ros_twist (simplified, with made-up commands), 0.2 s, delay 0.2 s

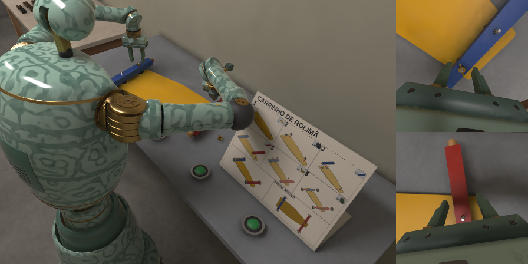R 607 -198 877, 43 2 -90, 9 -100 2, 62. L 602 299 895, 0 0 -100, -45 89 0, 46. Base. Camera -288 -768 1648, 59 46 -67, 62 -79 1

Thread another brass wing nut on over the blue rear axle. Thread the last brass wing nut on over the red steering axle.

right_twist: {linear: {x: -0.181, y: -0.119, z: 0.057}, angular: {x: -0.45, y: 0.58, z: 1.45}}
right_gripper: {position: 0.062}
left_twist: {linear: {x: -0.149, y: -0.126, z: 0.006}, angular: {x: 0.02, y: -0.01, z: 1.94}}
left_gripper: {position: 0.046}
cmd_vel: {linear: {x: 0.000, y: 0.000}, angular: {z: 0.00}}
